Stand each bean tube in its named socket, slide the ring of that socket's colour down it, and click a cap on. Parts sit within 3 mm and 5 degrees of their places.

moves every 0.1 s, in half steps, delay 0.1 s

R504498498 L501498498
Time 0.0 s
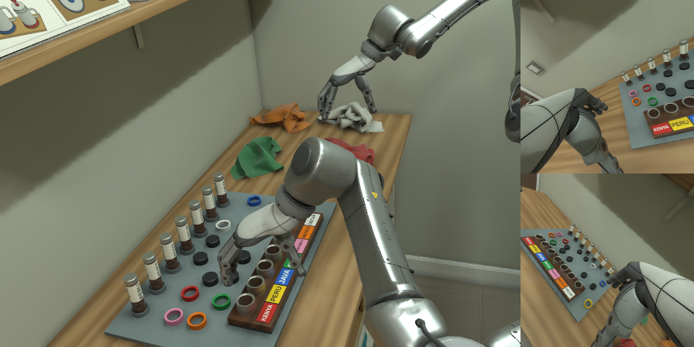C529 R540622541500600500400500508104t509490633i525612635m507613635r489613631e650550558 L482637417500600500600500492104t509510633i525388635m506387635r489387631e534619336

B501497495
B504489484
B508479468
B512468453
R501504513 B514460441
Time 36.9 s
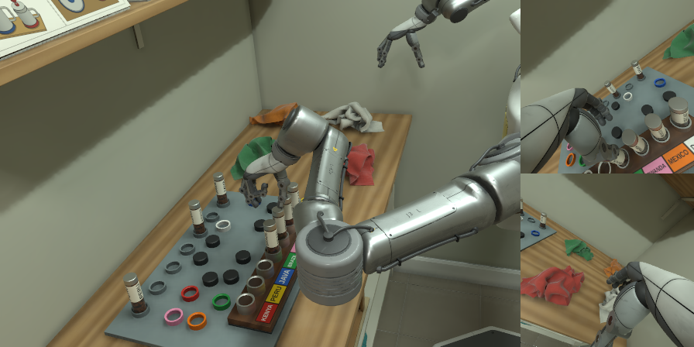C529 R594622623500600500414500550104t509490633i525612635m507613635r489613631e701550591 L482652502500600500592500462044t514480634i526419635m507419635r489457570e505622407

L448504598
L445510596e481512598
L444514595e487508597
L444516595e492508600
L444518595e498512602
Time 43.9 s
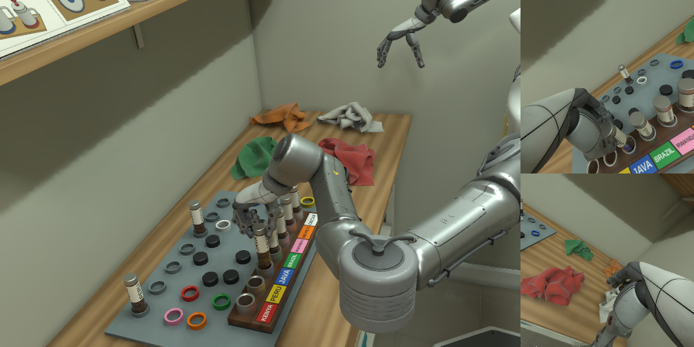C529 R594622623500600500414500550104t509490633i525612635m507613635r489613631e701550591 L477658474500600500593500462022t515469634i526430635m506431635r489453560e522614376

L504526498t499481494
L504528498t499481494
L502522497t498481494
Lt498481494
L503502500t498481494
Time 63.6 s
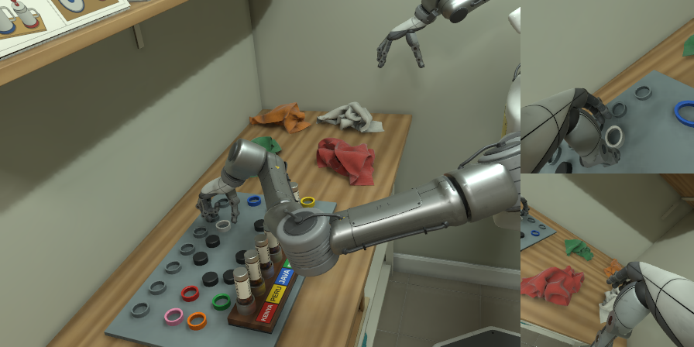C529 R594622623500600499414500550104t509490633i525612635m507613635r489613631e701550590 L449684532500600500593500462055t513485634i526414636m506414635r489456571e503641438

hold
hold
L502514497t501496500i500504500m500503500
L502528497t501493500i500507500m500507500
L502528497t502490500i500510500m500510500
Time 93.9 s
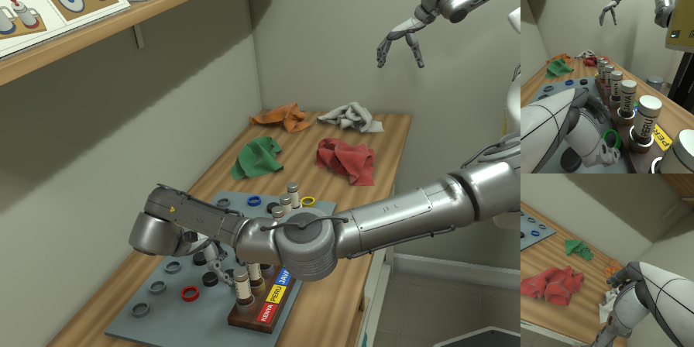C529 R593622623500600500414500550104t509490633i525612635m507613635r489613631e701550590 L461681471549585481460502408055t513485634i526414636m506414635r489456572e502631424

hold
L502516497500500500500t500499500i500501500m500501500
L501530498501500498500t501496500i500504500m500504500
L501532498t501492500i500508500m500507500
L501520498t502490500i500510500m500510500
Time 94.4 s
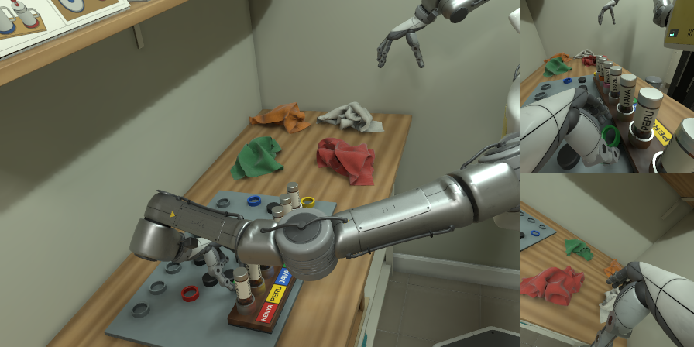C529 R594622623500600500414500550104t509490633i525612635m507613635r489613631e701550590 L461686471550585481460503409050t513482634i526416636m506416635r489456572e502633426

L504508498500498500500t500497500i500502500m500502500
Lt501486497i499507498m500507498r500500498
L503496500500500500500t500502500i500503500m501500500r500501500
Lt500494499i500505499m500504499r500500499
Lt501480495i499511498m500510497r500499498
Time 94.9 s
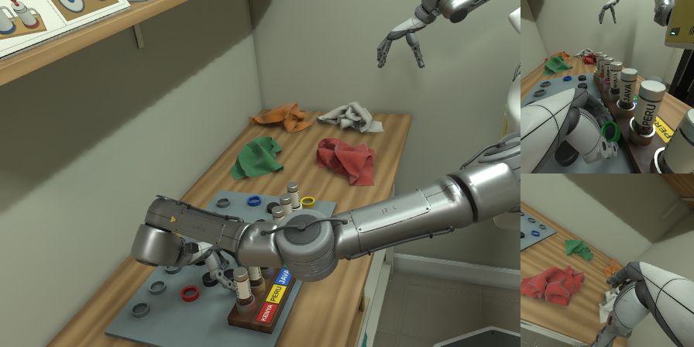C529 R594621623500600500414500550104t509490633i525612635m507613635r489613631e701550590 L461688471550584481460503408037t514476634i525424635m507423635r489457571e502634427

Lt503465488i498516495m499516494r500500497
L504488498t503467489r500500497
L502478497499498502500t503469490i498516496m499516495r500500497e499486494
L502468497498486506500t502471490m500515495r500500497e502480460
L502462497496472509500t502473492i498514497m500514496r500500497e510478428
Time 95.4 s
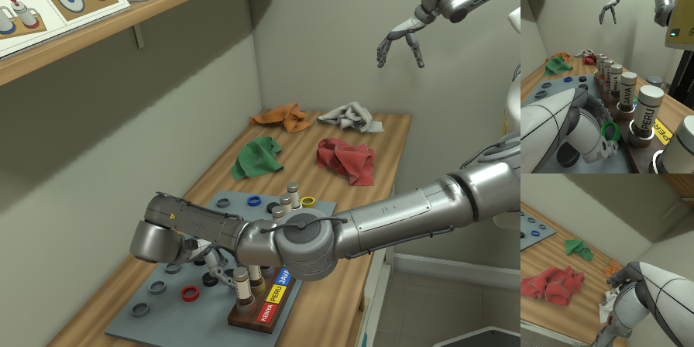C529 R594622623500600500414500550104t509490633i525612635m507613635r489613631e701550590 L461685471550585481461502408032t515474634i526426635m506424635r489456566e502633426

L505456496496464512500t502476493i499512497m500512496r500499497
L507454497495464514500t501479495i499510498m500510497r500499497
L506452499495464514500t501482496i499509498m500509498r500499497
L506452502496464512500t501484496i499508498m500508498
L508454503496464512500t501486497i499507499m500507498r500499498
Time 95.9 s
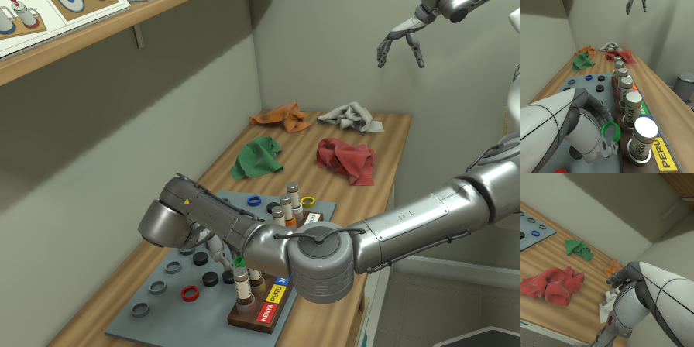C529 R594621623500600500414500550104t509490633i525612635m507613635r489613631e701550590 L462674471544590491491494401033t515474634i526425635m507424635r489455562e506626405

L509454504495464514500t500487497i499506499r500498499
L513454507495464514500t500487498
L514456508496464512500t501488497m499506498
L516460509496464512500t501487497
L519464511493464513500t501488497e523460465
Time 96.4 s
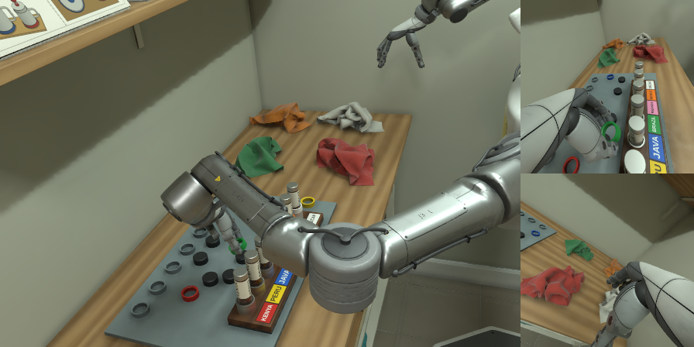C529 R594621623500600500414500550104t509490633i525612635m507613635r489613631e701550591 L464663473534594500525490404034t514475634i526425636m507424635r489453560e513616389

L522470514493466513500t501487497e521462471
L525472516495466514500t501485497i499507498m500507498e523464472
L530478520495464514500t501483496i499509498m500509497e519476477
L535482520496464512500t501483496e516484482
L536488521496466512500t501483496e511486488
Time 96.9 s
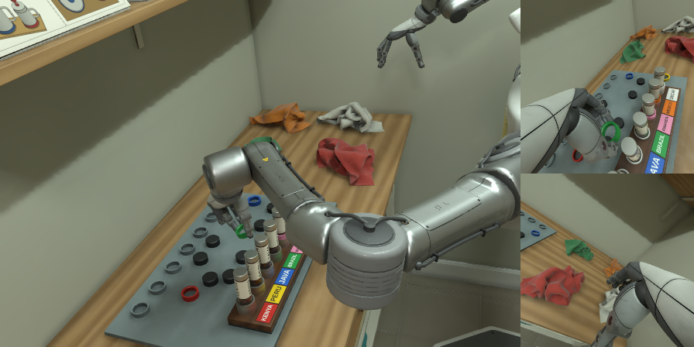C529 R594622623500600500414500550104t509490633i525612635m507613635r489613631e701550591 L470656478522597503556490418033t514474634i526426635m506424635r489453560e519607381

L538492523495466514500t501482496e504490498
L538494523493464513500t501483496e496500505
L536498521495464511500t501483496e490510510
L535502520495464511500t501483496
L532504521493464513500t501483496
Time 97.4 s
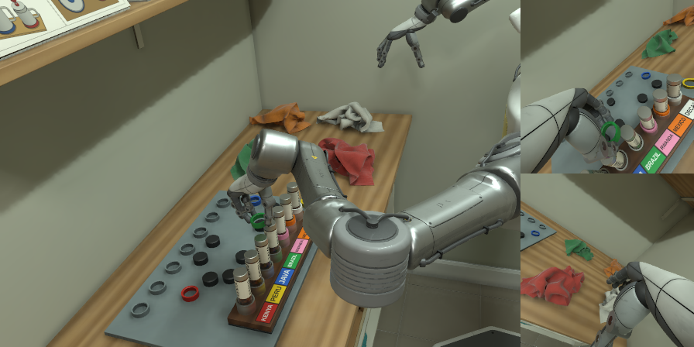C529 R594621623500600500414500550104t509490633i525612635m507613635r489613631e701550591 L478655483510599503580494440033t514475634i526426636m506424635r489453560e520605380

L528506520495466514500t501483496
L523506516495468514500t501483496m500508498
L514504508497480508500t501483496
Lt501483496
Lt501484496
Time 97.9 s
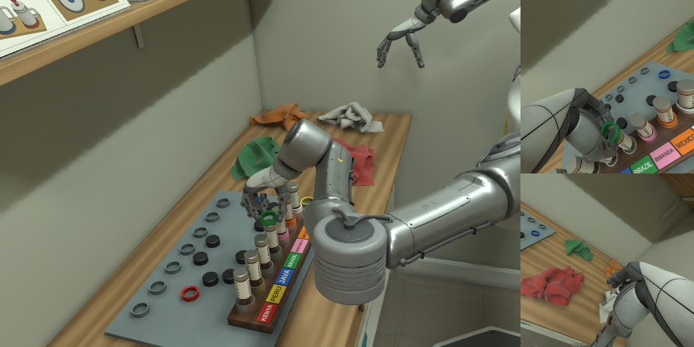C529 R594622623500600500414500550104t509490633i525612635m507613635r489613631e701550591 L483656487499600501593501462033t514474634i526426636m507424635r489453560e515610387

Lt501484496
L500500500t501485497i498508498
L499506502t501485497
L499512502t501485497
L500518500t501484496
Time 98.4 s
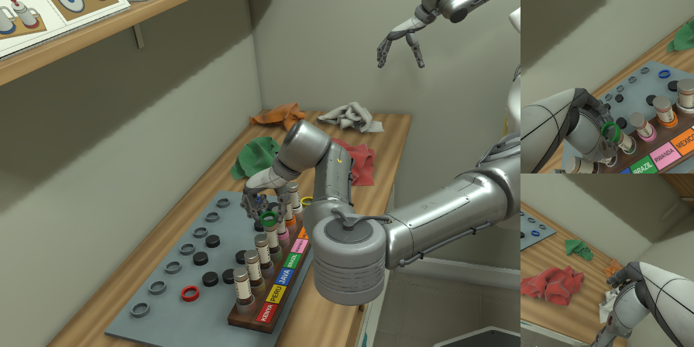C529 R594622623500600500414500550104t509490633i525612635m507613635r489613631e701550591 L483658487500600501592500462034t514475634i525426635m507425635r489453560e514611387

L503524500t501484497
L503536500t501484497
L501550498t501484497
L501562498t501485497i499507499m500507498
L501564498t501486497
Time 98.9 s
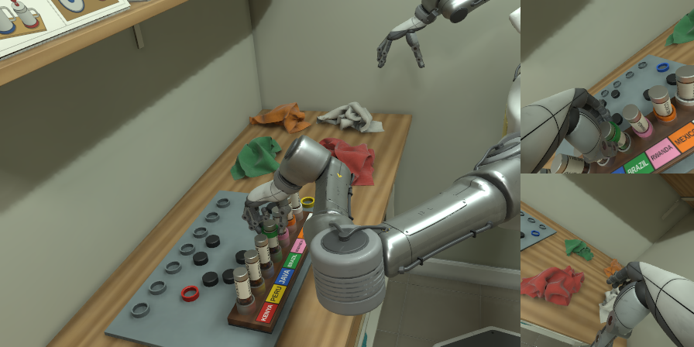C529 R594622623500600500414500550104t509490633i525612635m507613635r489613631e701550591 L483667487500600500592500462034t514475634i525426635m507424635r489453560e514616388

L501554498t501487497
L503538500t501488497i500506498m500506498
L503518500t501488497
Lt501489498i500505499
Lt501485497i499506499m500507498
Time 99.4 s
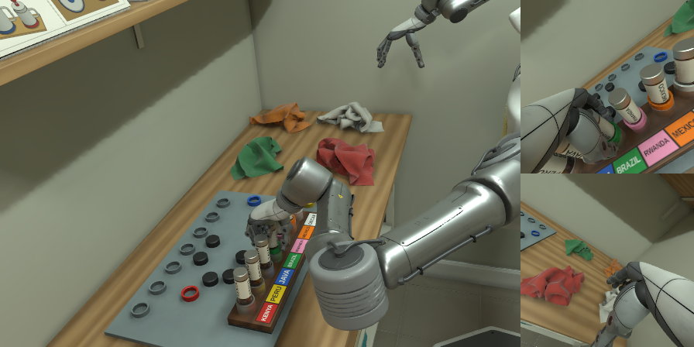C529 R594622623500600500414500550104t509490633i525612635m507613635r489613631e701550591 L483678487500600501592500462034t514475634i526426635m507425635r489453560e514623388

Lt502482496i499508498m500508498
L501500498t501486497i499506498m500506498
L501502498t500496499i500502499m500502499
Lt500501500i500499500m499500500
L501502498t500501500m500499500
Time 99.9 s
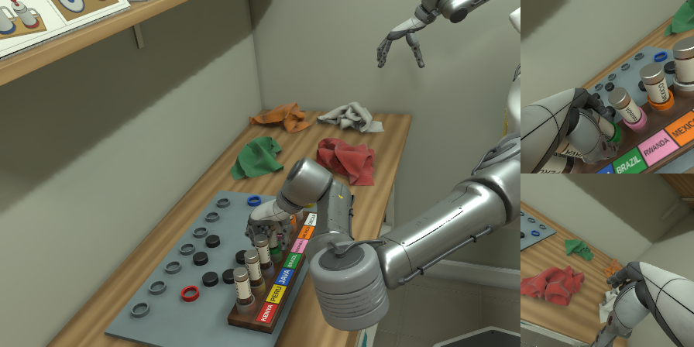C529 R594622623500600500414500550104t509490633i525612635m507613635r489613631e701550591 L483678487500600501592500462035t514476634i526425635m507424635r489453560e514624388

Lt500501500i500499500m500499500
Lt500501500i500499500m500499500
L503494500t500503500i500497500m500497500e498492503
L501474498t499506500i500492500m500494500r500501503
L501450498t499508500i500490500m500492500r500501505
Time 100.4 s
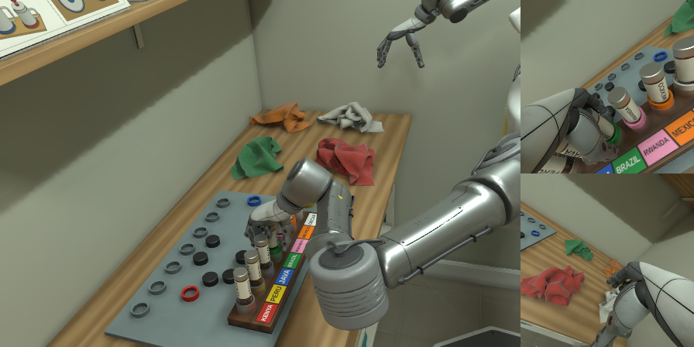C529 R594622623500600500414500550104t509490633i525612635m507613635r489613631e701550591 L483678487500600500592500462041t514479634i526423635m507421635r489453560e514623388

L505428506t499505500i499493500r500501506
L510416520r500501506
L509418539r500501505
L503430557m500499500r500502504
L494452577e460494582
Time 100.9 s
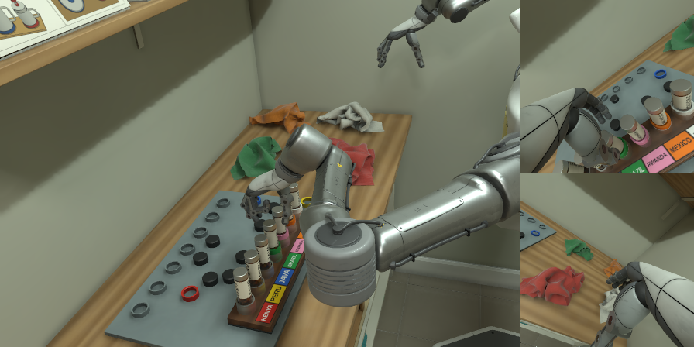C529 R594621623500600500414500550104t509490633i525612635m507613635r489613631e701550591 L484658495500600501592500462055t513485634i525414635m507414635r489456570e510614395

L484472590e461502598
L480496599e461516605
L476514604e466524611
L476528604
L479542601
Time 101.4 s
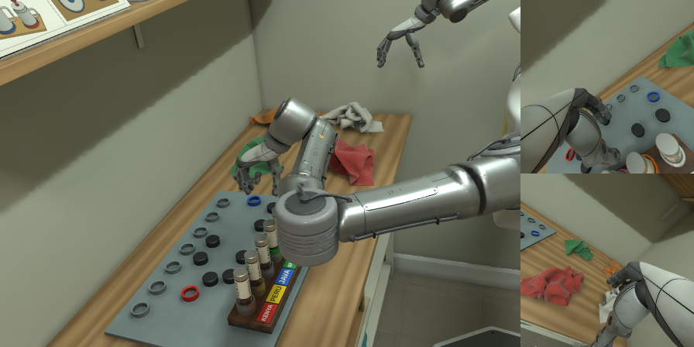C529 R594622623500600500414500550104t509490633i525612635m507613635r489613631e701550591 L479657519501600500592499462055t513485634i525414635m507413635r489457571e502616416

L480550596
L482560593
L483564591
L484566587
L484566580e512534583
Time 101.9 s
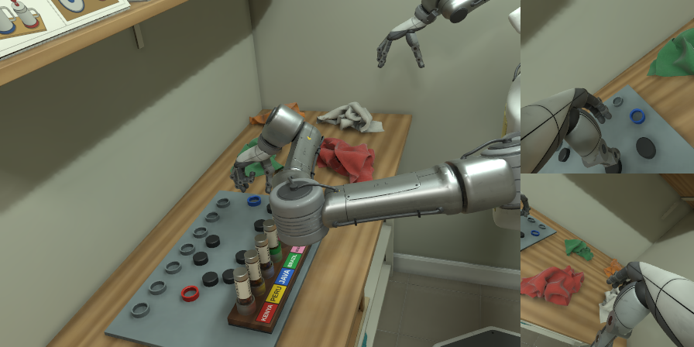C529 R594622623500600500414500550104t509490633i525612635m507613635r489613631e701550590 L474673547501600499592499462055t513485634i525414635m507413635r489457571e501628447

L486562571
L490548555
L493534537
L495518516
L498506503
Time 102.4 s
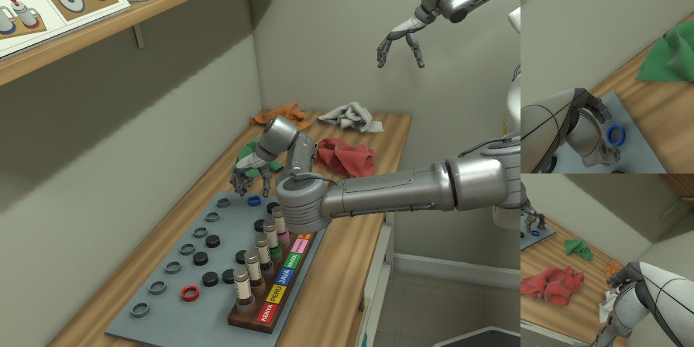C529 R594622623500600499414500550104t509490633i525612635m507613635r489613631e701550590 L471684560500600500592500462055t513485634i525414635m507413635r489457571e504633460

hold
hold
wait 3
L501498496
hold
hold
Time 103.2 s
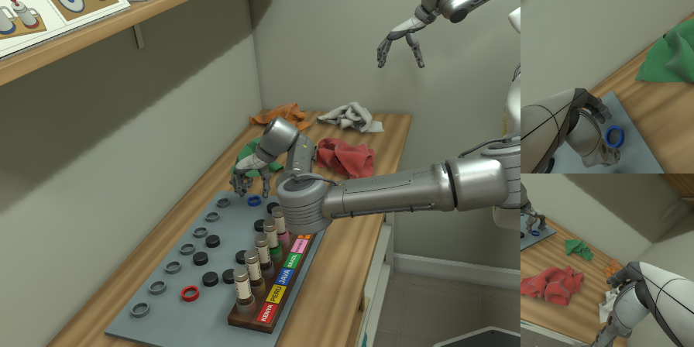C529 R594622623500600499414500550104t509490633i525612635m507613635r489613631e701550590 L471684560500600500592500462055t513485634i525414635m507413635r489457571e504634460

hold
L500514497t501496500i500503500m500504500
L497526498t501493500i500507500m500507500
L497528498t502490500i500510500m500510500
L498518496t500497500i500503500m500503500
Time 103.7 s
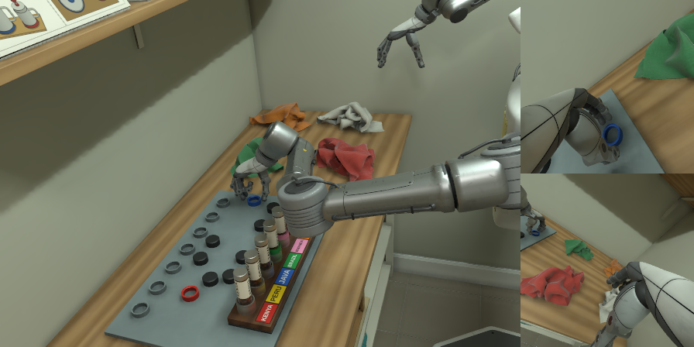C529 R594622623500600499414500550104t509490633i525612635m507613635r489613631e701550590 L470689560500600500592500462042t514478634i525421635m507420635r489457571e505637461

L501508496t501491499i500504500m500504499r500500499
Lt502478495i499510498m500510497r500500497
Lt503466489i498517496m499517495
Lt503467488i498517495m499517494r500500497
L501498498t503468489i498517495m499518494r500500497
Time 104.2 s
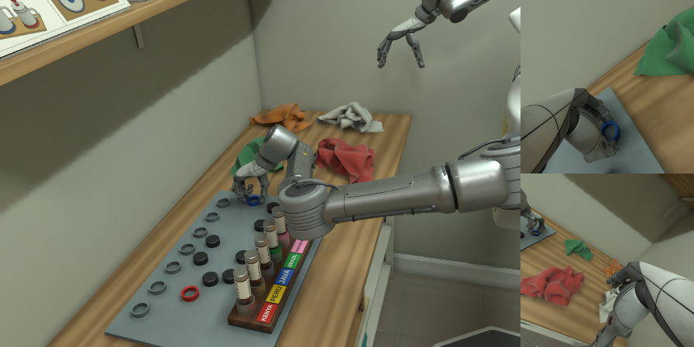C529 R594622623500600499414500550104t509490633i525612635m507613635r489613631e701550590 L470690560500600500592500462033t515472634i525424635m506423635r489457568e505637460

L502496497t502471491i499516496m500517495r500500497
L503486490t502474492i499514497m500515495r500500497
L501472478t501481495i499510498m500511497r500499497
L503458458t500487497i499506499m500507498r500499497
L507452436t500489498i499505499r500499497e484470444
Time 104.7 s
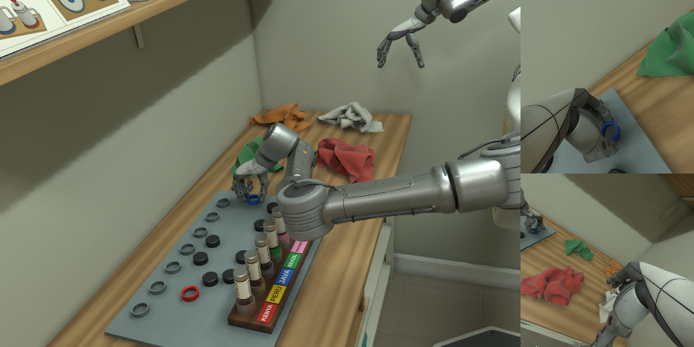C529 R594622623500600499414500550104t509490633i525612635m507613635r489613631e701550590 L470686557500600501592501462033t515473634i526425635m506424635r489456563e504636458

L507448419t500490498i499504499m500506498r500499498
L509446410498498499500t500489498
L510444401t500488497i499505499r500498499
L510444398t500486497m500507498
L509446395t500485497i499506499m500508498
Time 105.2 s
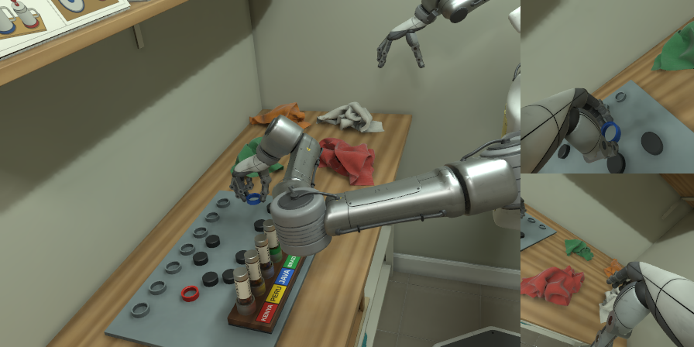C529 R594622623500600499414500550104t509490633i525612635m507613635r489613631e701550590 L472673535499600501593501463034t514474634i526425635m507424635r489454560e501629438

L509448395t501484496i499507498e509460403
L510450394t500484496m500509497e516456400
L510450394t500484496e522456402
L511454392t500484496e530458401
L511458392t500483496e538456397
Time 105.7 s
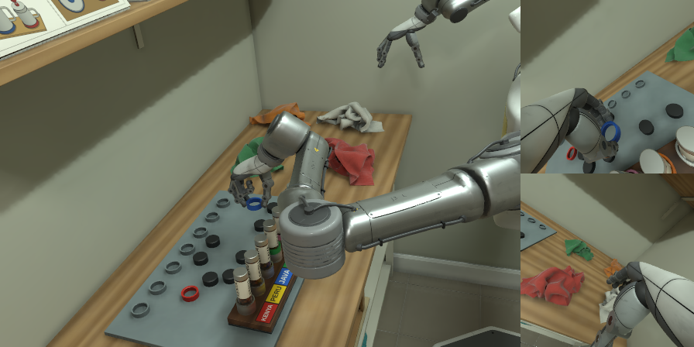C529 R594622623500600499414500550104t509490633i525612635m507613635r489613631e701550591 L475658505499600501593501463033t515474634i525425635m507424635r489453560e505616406

L510466391t500483496i499508499e546454402
L509472395t500483496
L510484404t500483495
L509500415t500483496i499507498
L507514436t500487497i499505499m500507498
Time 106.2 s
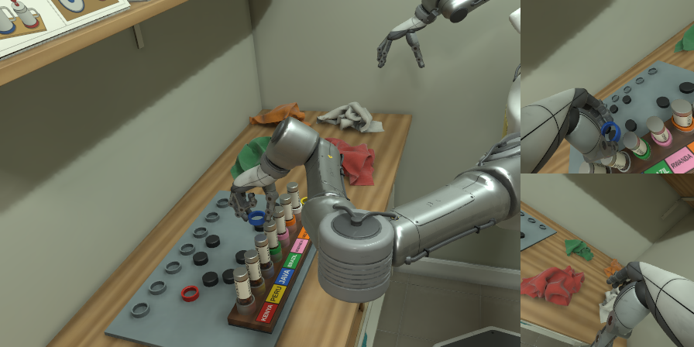C529 R594621623500600499414500550104t509490633i525612635m507613635r489613631e701550591 L477653481499600500593501462033t515474634i526425636m507424635r489453560e516607385

L505522456t500490498i499504499m500506498
L504516478t500490498
Lt500489498
Lt500489498i500505499
Lt500488497
Lt500488497
